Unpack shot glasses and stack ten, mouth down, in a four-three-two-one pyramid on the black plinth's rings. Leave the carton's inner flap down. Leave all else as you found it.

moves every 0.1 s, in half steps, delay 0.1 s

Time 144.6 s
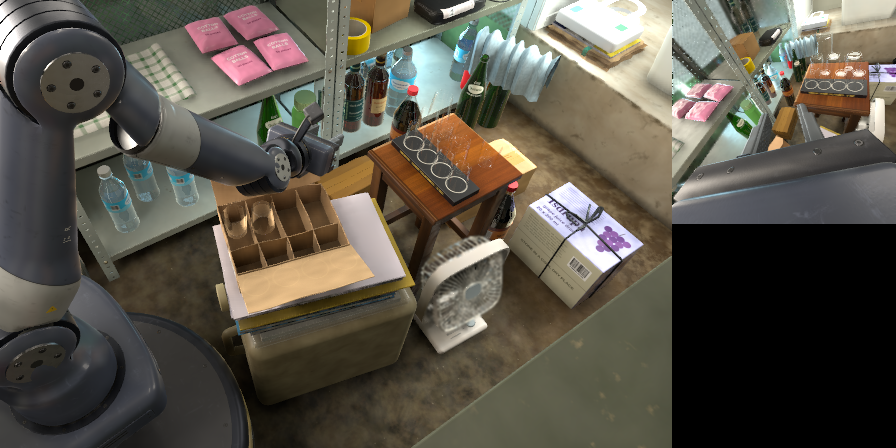C553 R501668424542547578588500452040e439570347

R405554451480494510500
R410564455482494509500
R431574466487496506500
R451580475490498505500
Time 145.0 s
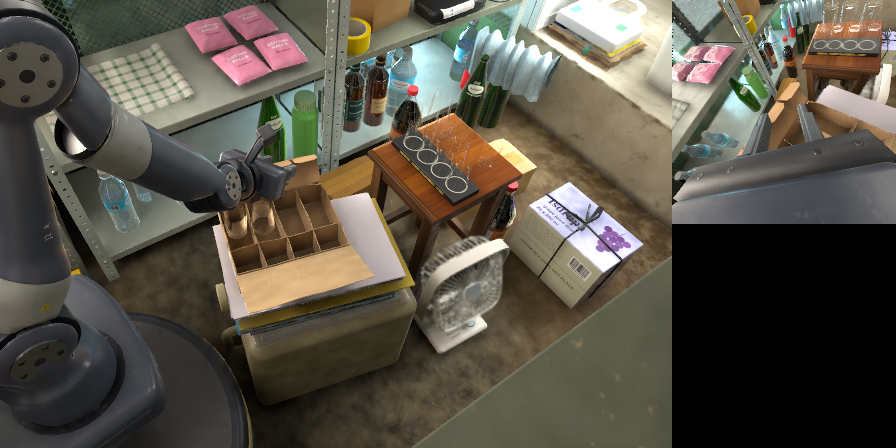C553 R481678414535560572590500456040e432567345

R475568487
R491546495
R499522497
R501506498
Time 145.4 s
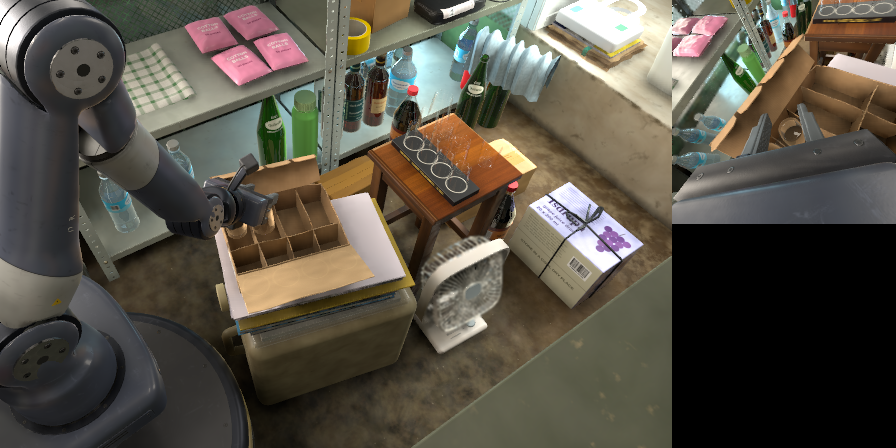C553 R474693410533564569590500457040e440573355

hold
hold
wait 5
R501500498500498500500
R500504494
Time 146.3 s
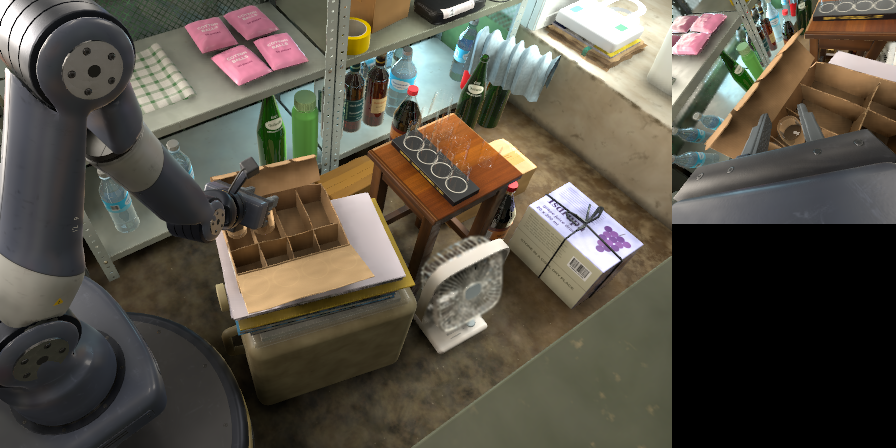C553 R474694410533564569590500457040e440573355

R499506491
R497506491
R496508492
R499510496
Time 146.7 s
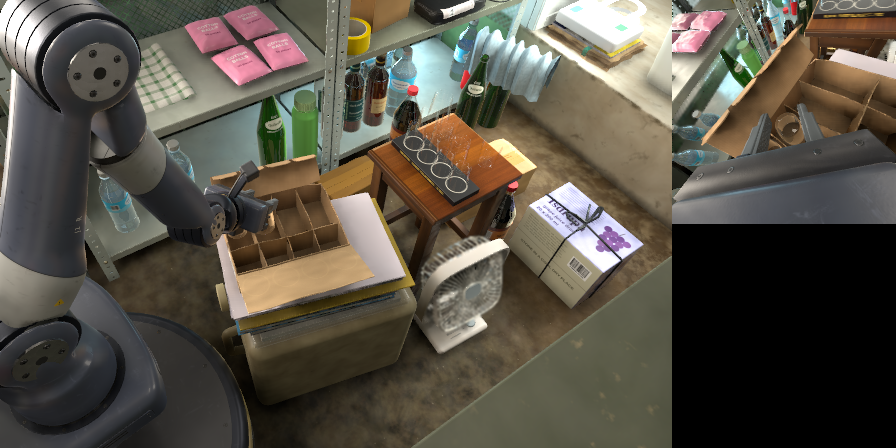C553 R473695409532564570591500458040e442574355

R501510498
R501508498
R500508500
R500506500
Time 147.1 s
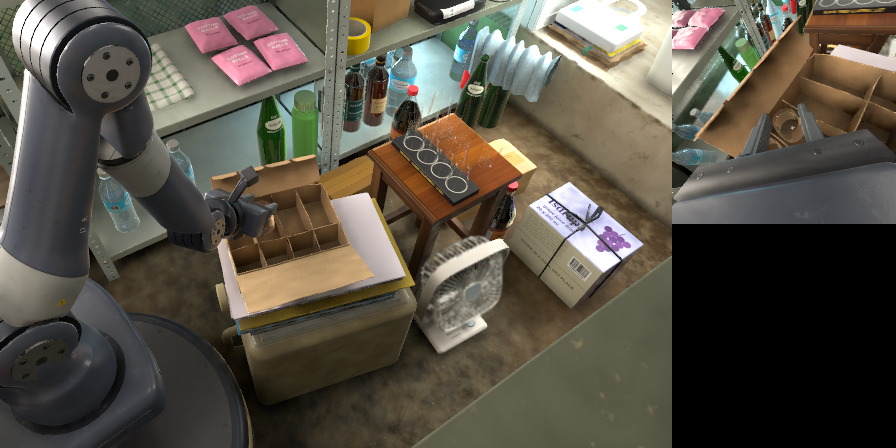C553 R473697408532564570591500458040e444576357

R500506500
R501506498
R501508498
R500508500
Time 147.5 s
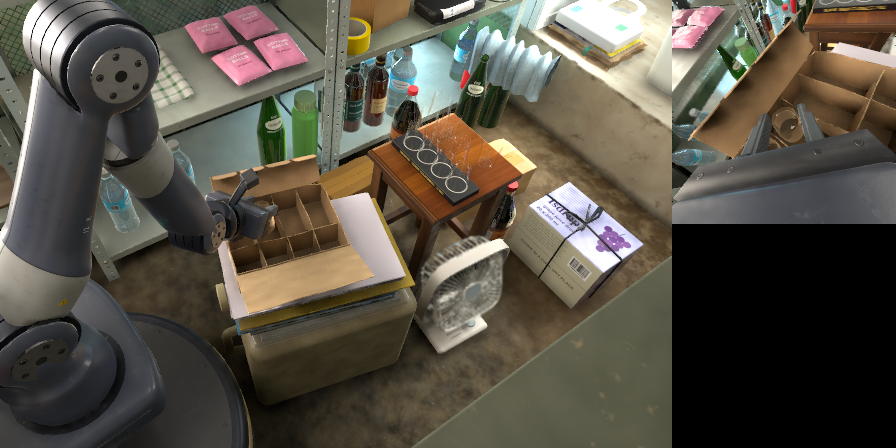C553 R473699408532564570591500458040e445577358

R500506500
R500498500
hold
hold
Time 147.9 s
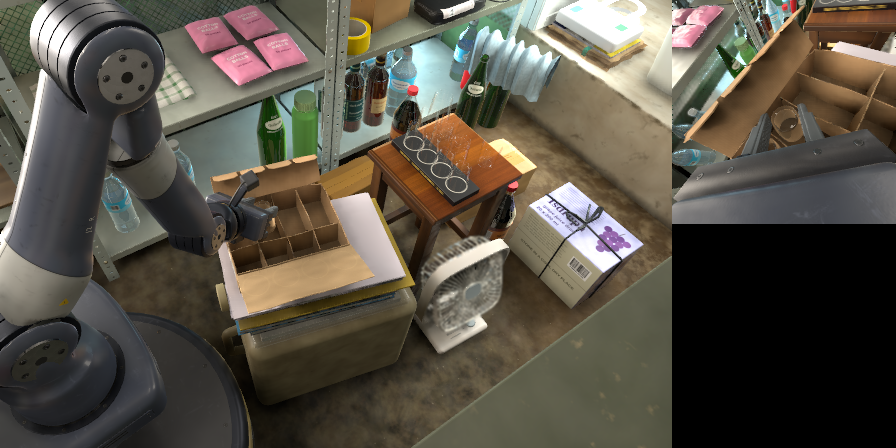C553 R473699408533564570591500458040e446577359

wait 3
R500500500500500500497
hold
R498502499
R498504499
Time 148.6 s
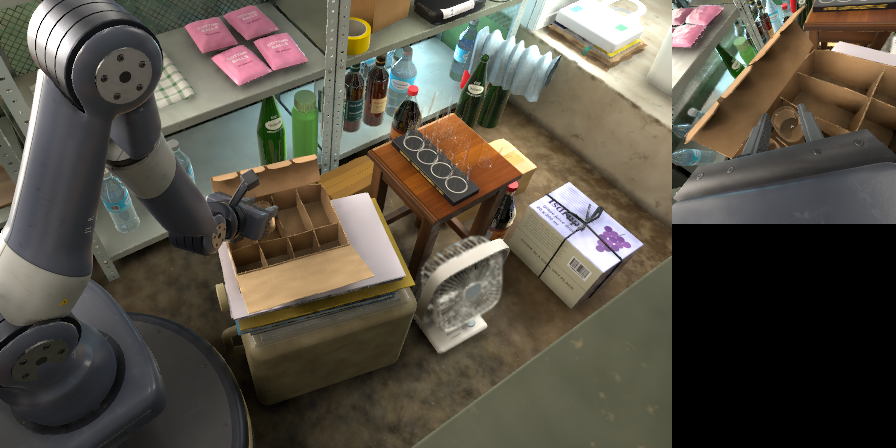C553 R473699408533564570591500458039e445577359

R498506499499500502494
R501504498
R499502497
hold
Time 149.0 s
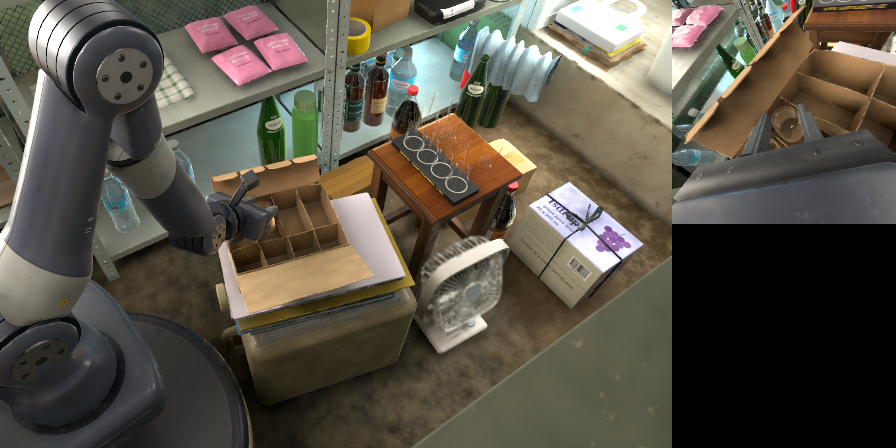C553 R473699408532564570591500458039e446577359

hold
R499484496
R501464492
R504442489
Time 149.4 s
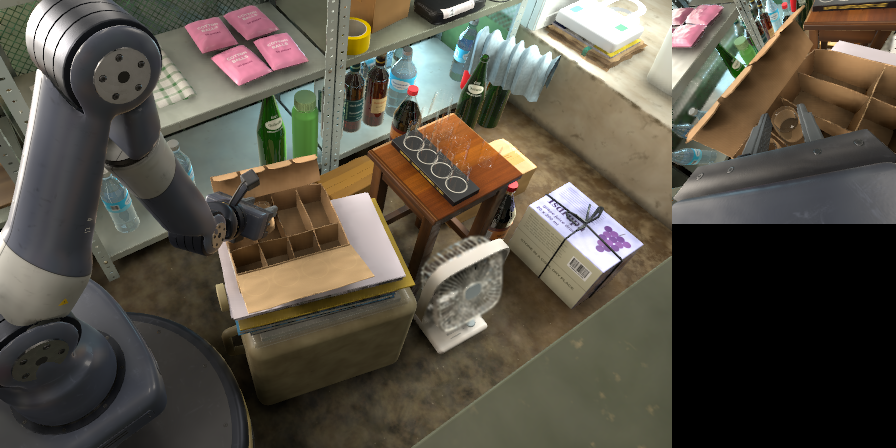C553 R473698408532564569591500458039e444576357

R505428485
R503422484
R506424487500498500500
R527430503
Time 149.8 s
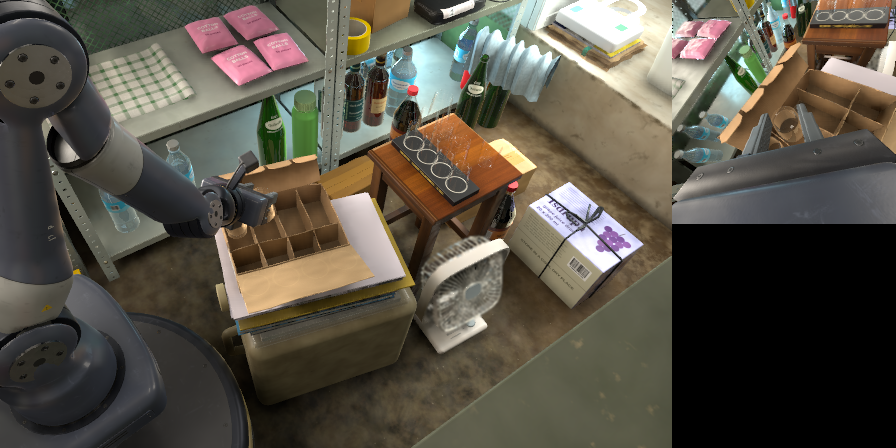C553 R474683405532564569591500458039e432567343

R551434519
R573446533499502502500
R594456540
R603466545500502500500
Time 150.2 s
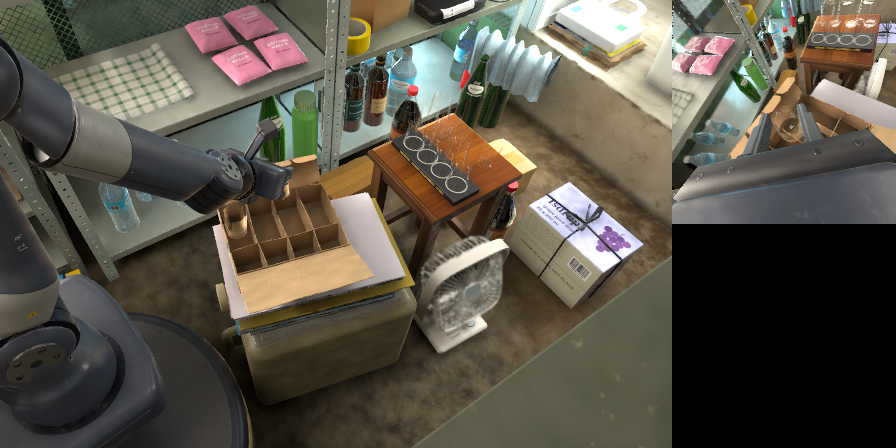C553 R485669409533564569591500458039e426564336

R605474546498502499500
R606478548498504499500
R607480546500504500500
R607484546
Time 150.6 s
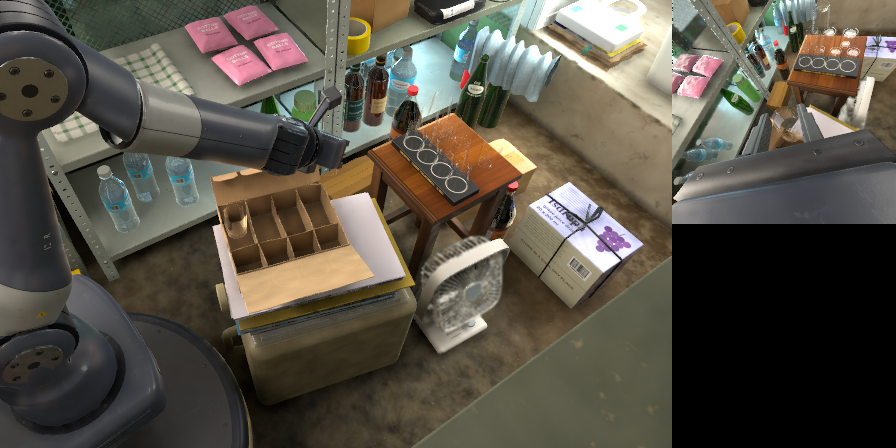C553 R509663419534565568590500456039e437568342

R606486548500504500500
R608490549
R606492548500504500500
R609496551
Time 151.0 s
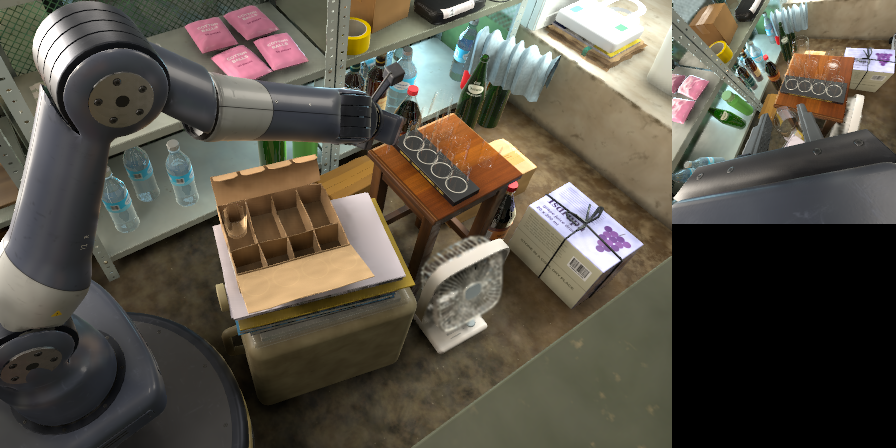C553 R536660432535565567589500454039e455580352

R605500552
R603508551501502498500
R595514549
R575522542
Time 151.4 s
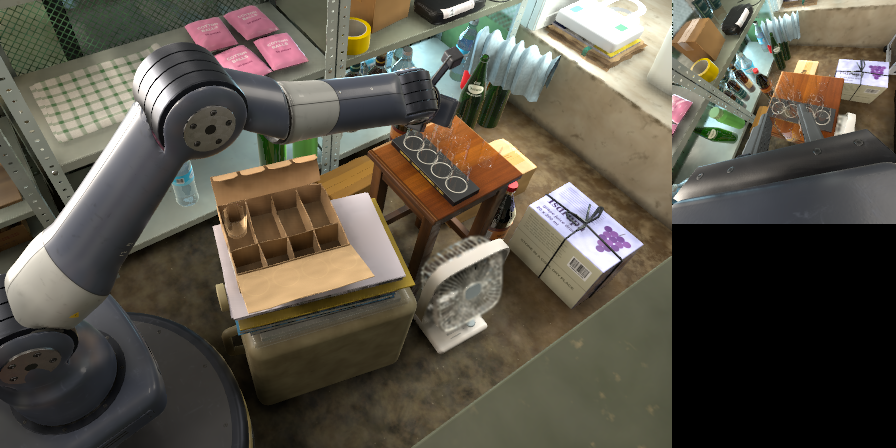C553 R556661442536565567588500453039e467593359

R556526534
R540524526
R529520520500502500500
R515510511
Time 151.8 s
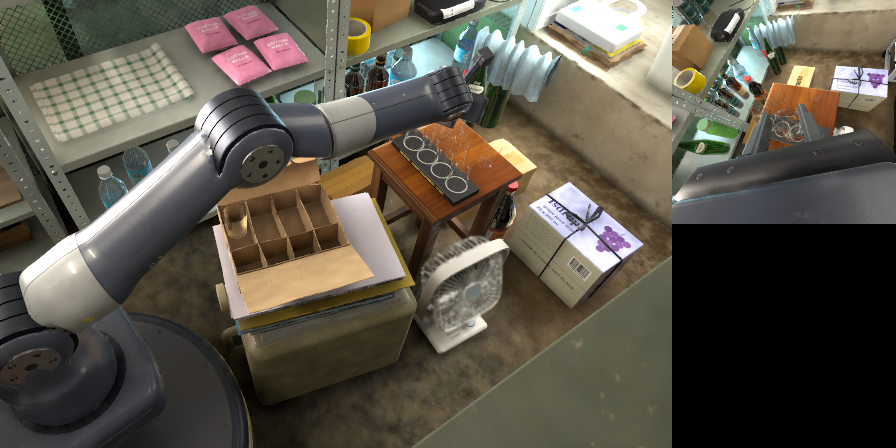C553 R570667450537565567588500452039e478615366

hold
R500496500
hold
hold
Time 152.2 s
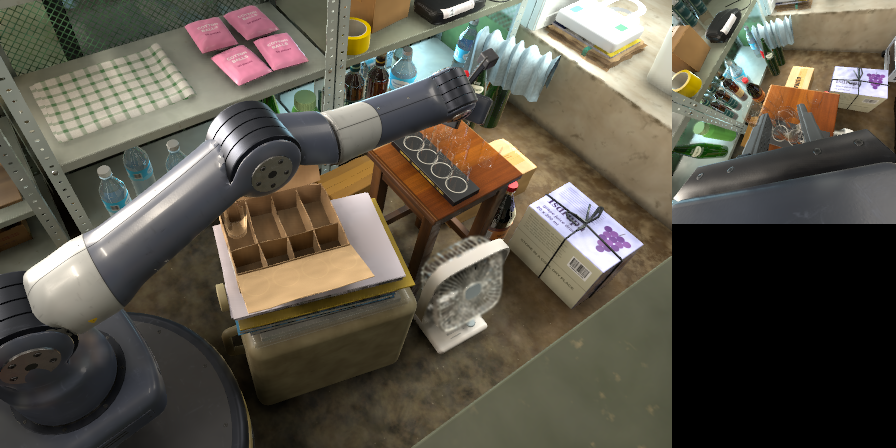C553 R572668451537565567588500452039e479617367

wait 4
R497498497
hold
hold
R500498500
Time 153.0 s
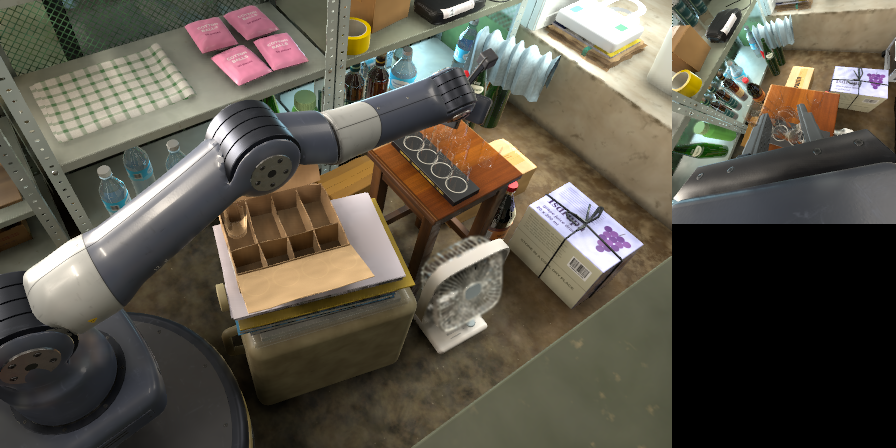C553 R571668451537565567588500452039e479616366

hold
R497502503502498501500
R496504505
R499506504
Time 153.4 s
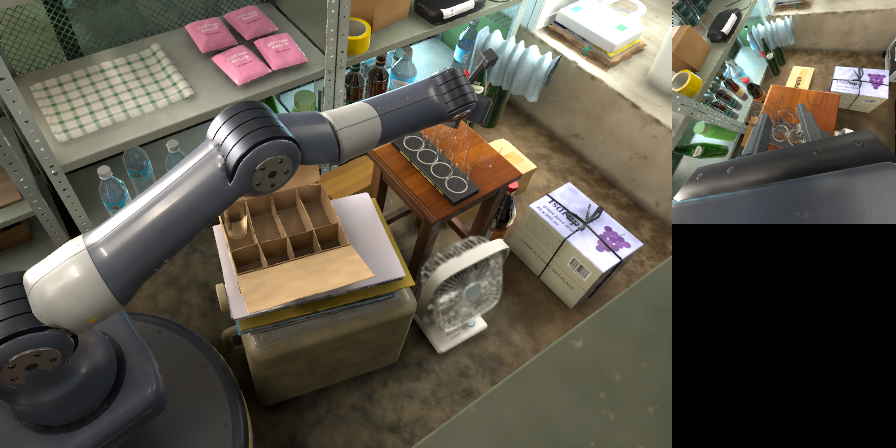C553 R571668451536565567588500452039e479616367

R499504502
R498504499
R499504497
R499504497
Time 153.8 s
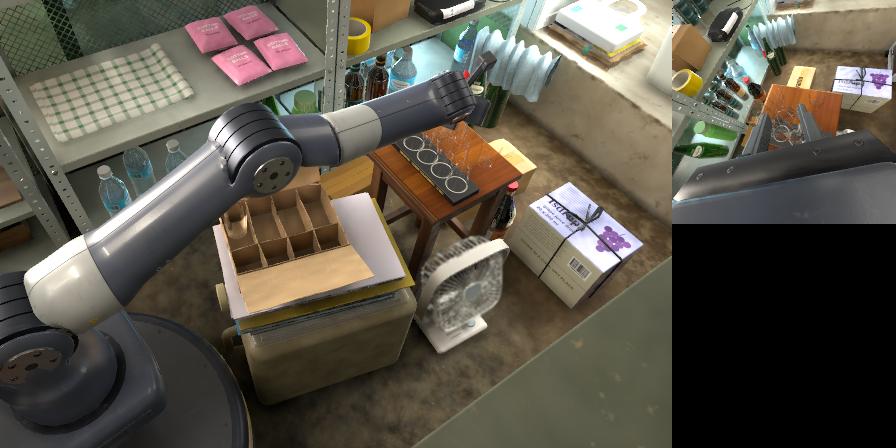C553 R571670452536564567588500452039e479617367

R501506498
R498506499
R498498499
hold
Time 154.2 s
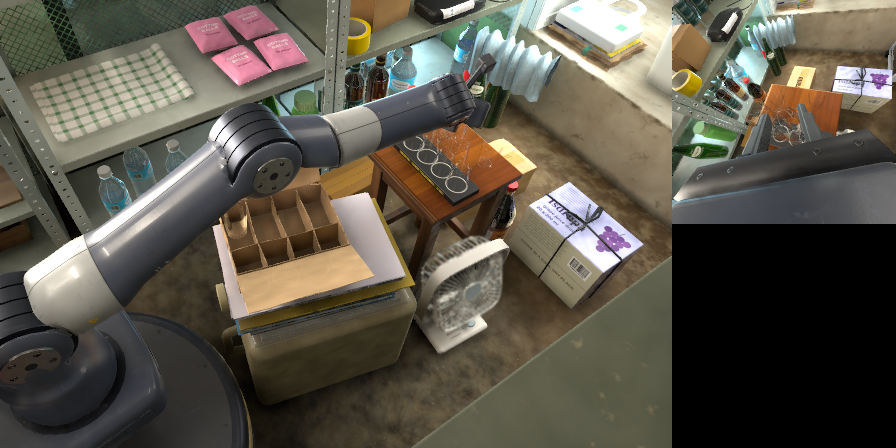C553 R571670452537564568588500452039e479617367

hold
hold
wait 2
R498498499500500500510
R498498499500500500507
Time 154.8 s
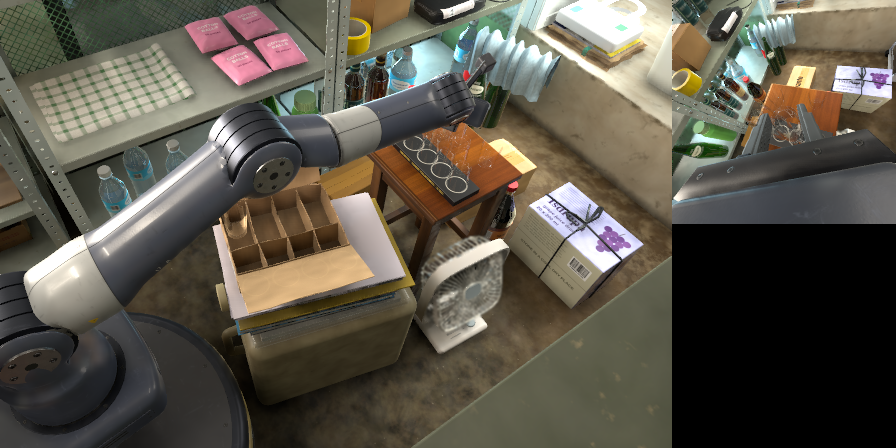C553 R571670452536564567588500452040e479617367

hold
hold
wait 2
R496482492
R488468485497496497500
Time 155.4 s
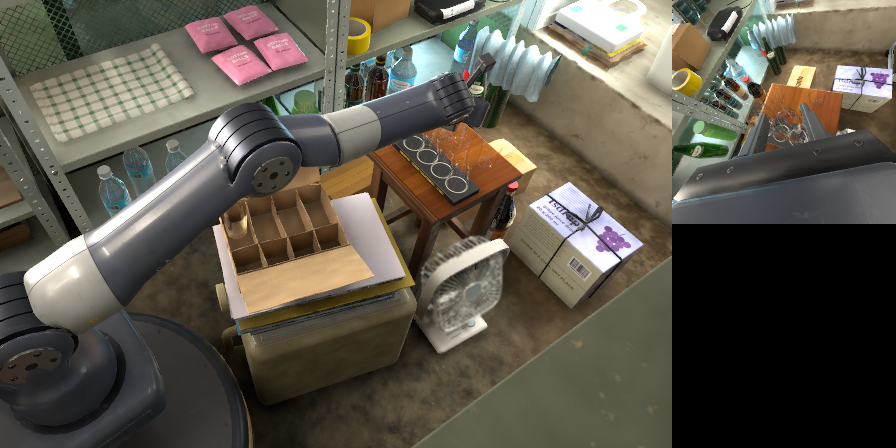C553 R571670452536564567588500452046e479617367

R458464469487482487500
R427474454475468479462
R402482446466454470500
R391498447460440463500
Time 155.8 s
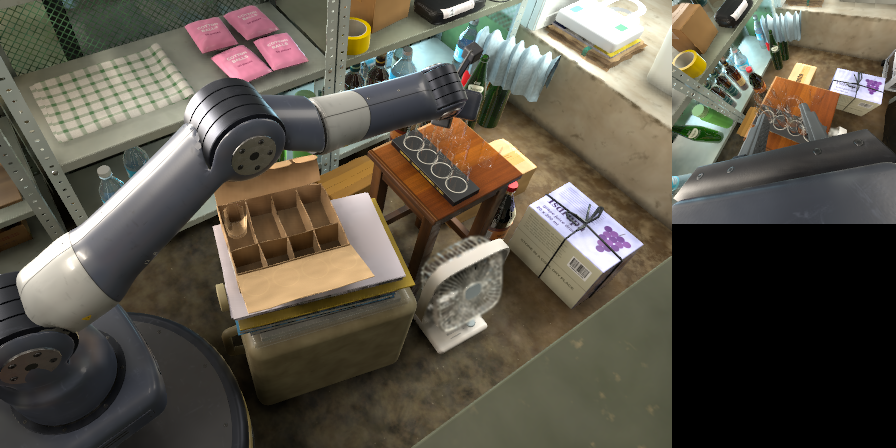C553 R560664444533569565594484469038e469597361

R390506451456430462500
R393512454454426461500
R401514456457424465500
R408514459459420465500
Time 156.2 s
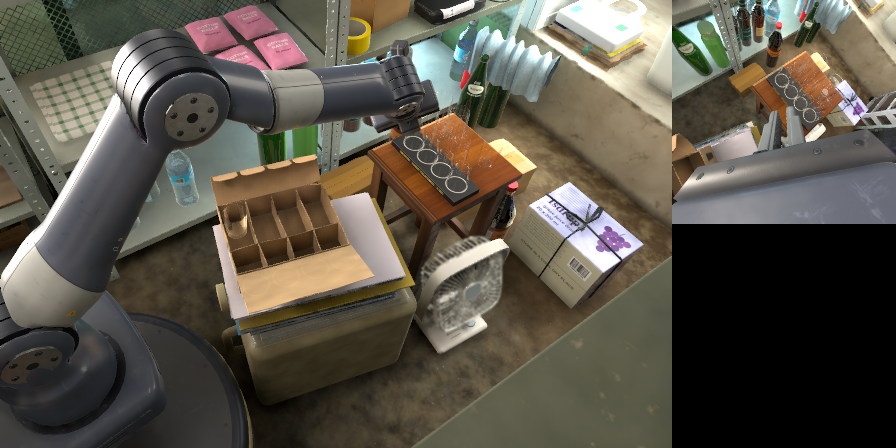C553 R539665435525579556588458520006e459585357

R411516462460418468500
R409518463461416470500
R415518463466416474500
R415518463468412475500
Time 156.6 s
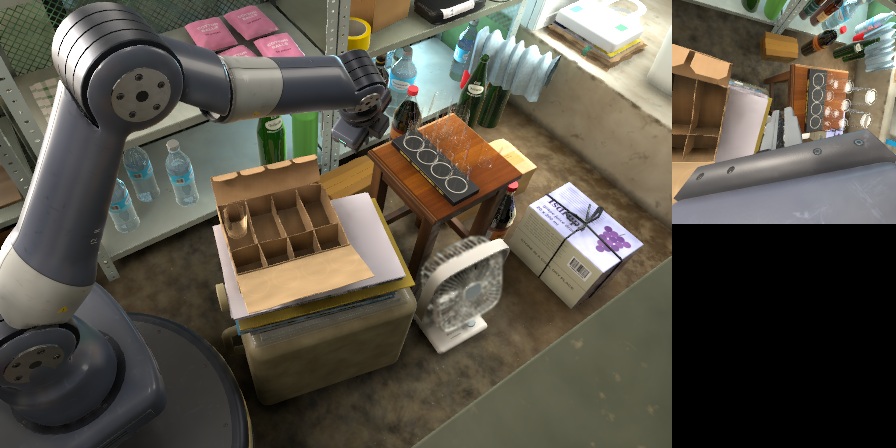C553 R517669426515590542539456581006e448576353

R417518466468410477500
R415520465469410479500
R415524465472410482500
R413526463473408485500
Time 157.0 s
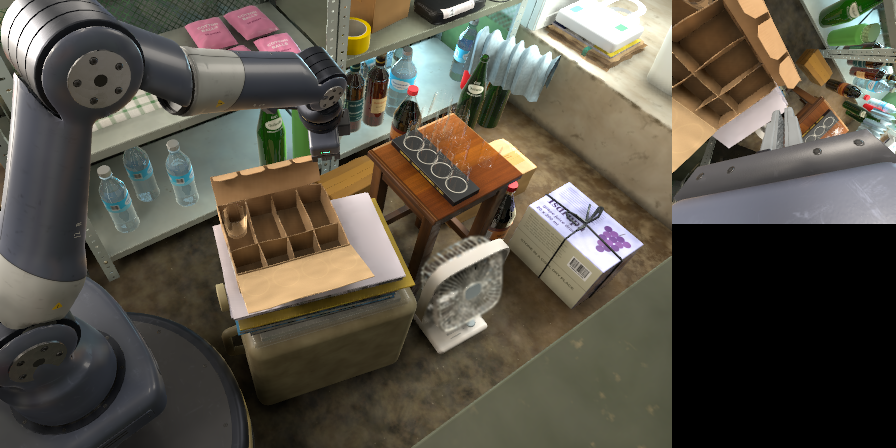C553 R501673419508595530480472594006e442573352

R413526463475408487500
R411530464478410491500
R405536462478410495500
R401544461478412497500
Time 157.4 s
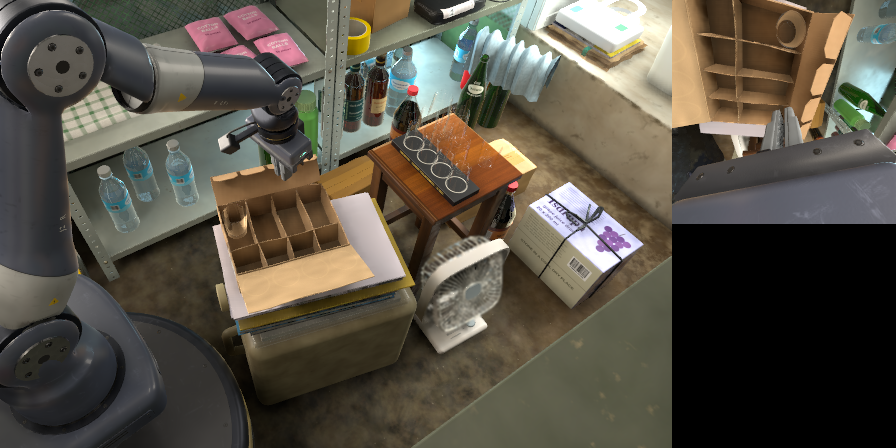C553 R482679411503599515422493562006e434570351

R407552463482422498500
R422558468485436499500
R452554480491460501500
R482542492497484501500
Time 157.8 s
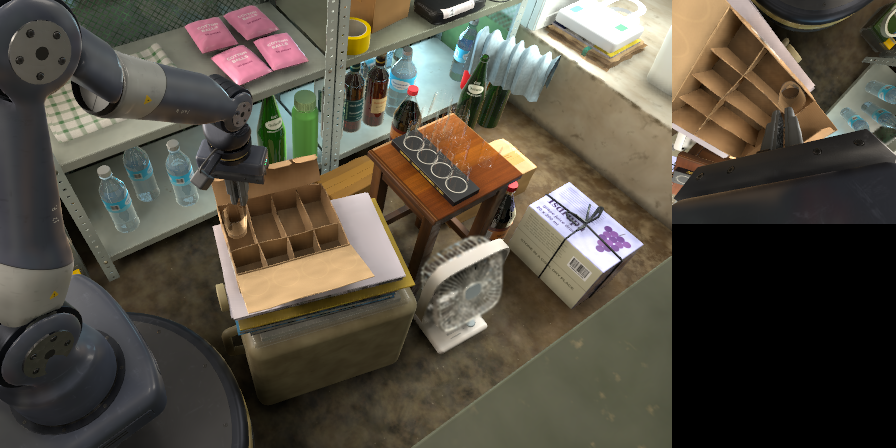C553 R462690404501600502400501508006e429569354

R496522499499496502500
hold
hold
R501498498
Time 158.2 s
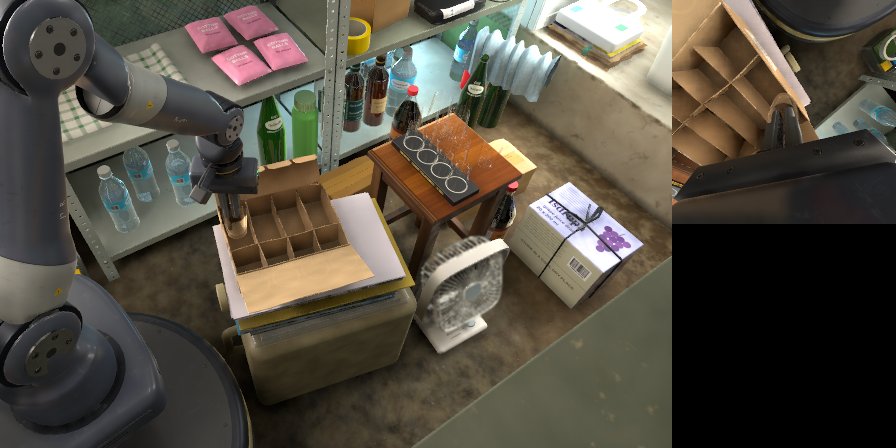C553 R460696403500600500400500500006e431571357

hold
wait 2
R504510506
R506522513
R505528510
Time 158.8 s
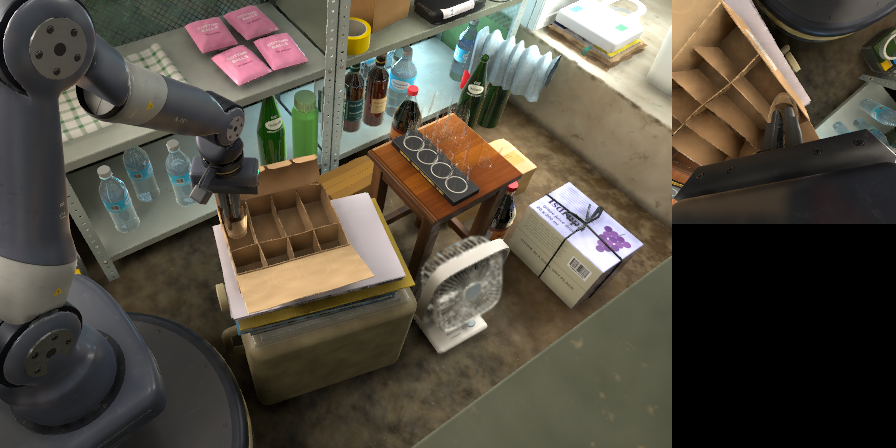C553 R460697403500600500400500500006e431571358

R501528503
R501518498
R500504500501500498512
R500498500
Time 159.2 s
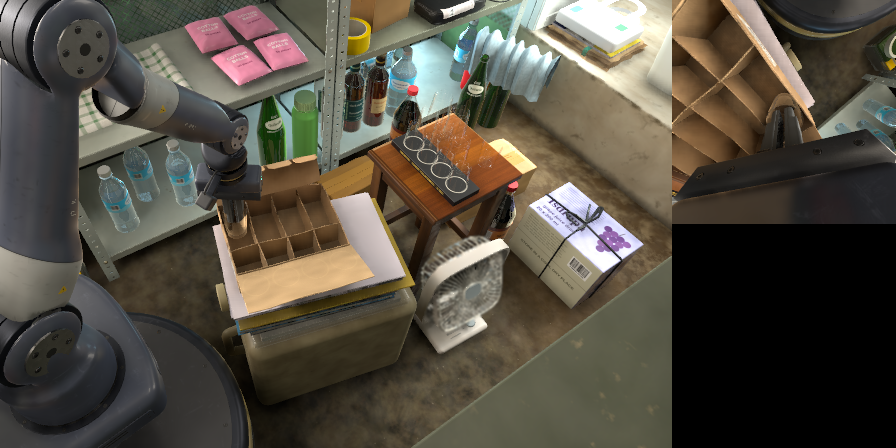C553 R461702404500600500400500500006e434574362

hold
hold
hold
hold
hold
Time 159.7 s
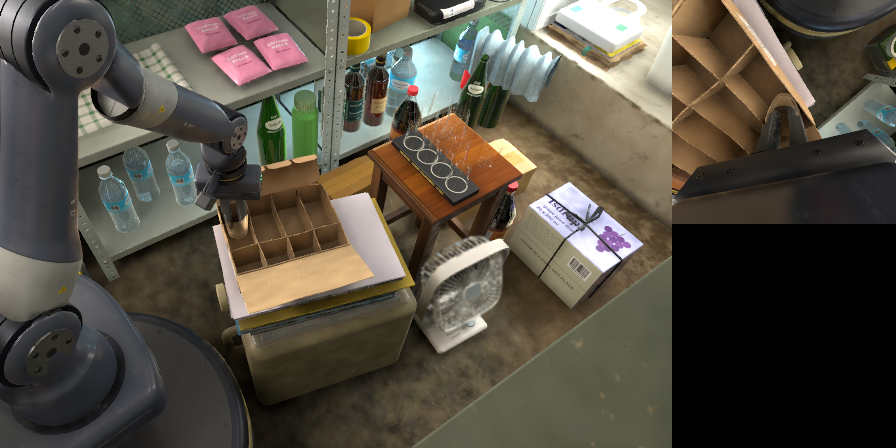C553 R461702405501600500400501501015e434574362

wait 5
R502478494
R503458491
R504438489
R504424487
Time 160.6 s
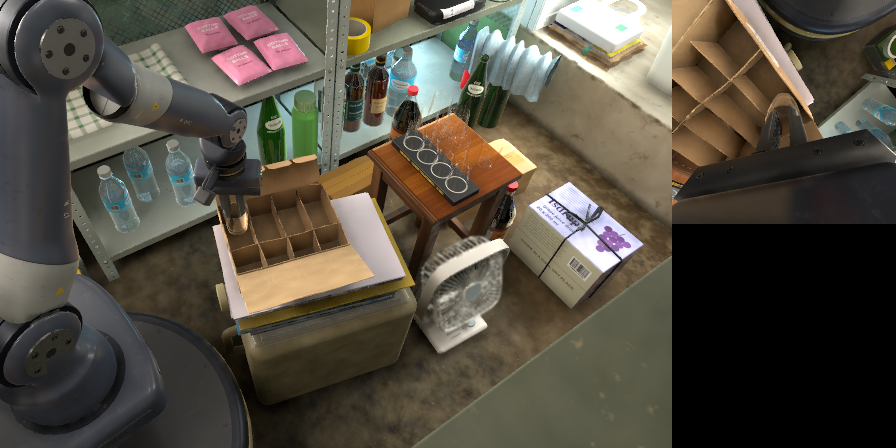C553 R461694403501600500400501500015e431571356

R513412487
R527410488499496502500
R562420485499494502500
R595440481500492500500
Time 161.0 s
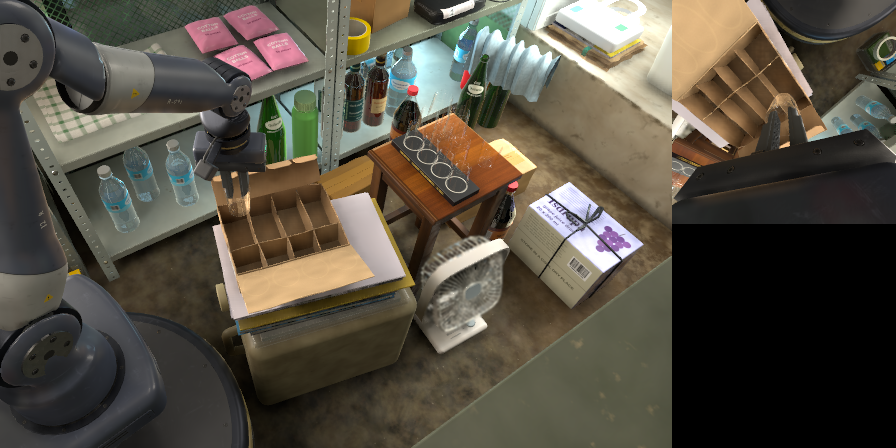C553 R469676400500600500400500498015e427566346

R615464477500490500500
R624486476500488500500
R624506476500488500500
R622518475500488500500
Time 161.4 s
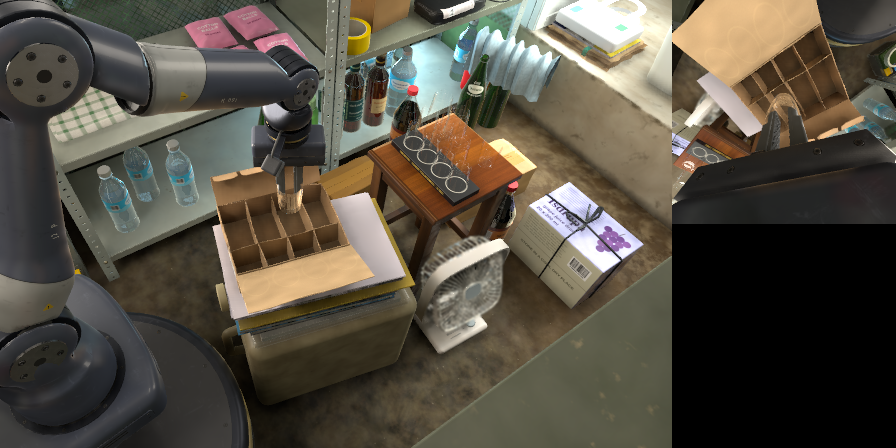C553 R491671396499600501400499491015e435568346

R625530474498488499500
R622540475499488497500
R616554480501488498500
R606566480501490498500
